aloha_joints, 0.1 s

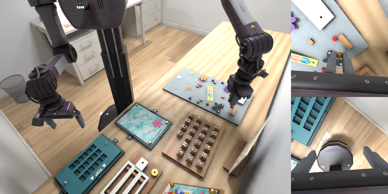R joints 14 -8 -8 92 -19 -107 28, 501 -103 109, 0 0 -100, 0 -100 0, 110. L joints 81 80 -114 68 -58 10 -4, 376 616 74, 1 1 -100, 100 8 1, 13. Torso joints 839. Base. Camera 876 243 646, -69 -4 -72, 0 100 -5
[1.418, 1.395, -1.989, 1.190, -1.014, 0.170, -0.067, 0.12, 0.239, -0.135, -0.144, 1.599, -0.337, -1.871, 0.497, 1.00, 0.839, 0.000, 0.000, 0.000]

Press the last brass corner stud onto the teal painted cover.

[1.421, 1.422, -1.942, 1.402, -1.051, 0.058, 0.056, 0.00, 0.241, -0.137, -0.141, 1.597, -0.337, -1.870, 0.494, 1.00, 0.839, 0.000, 0.000, 0.000]
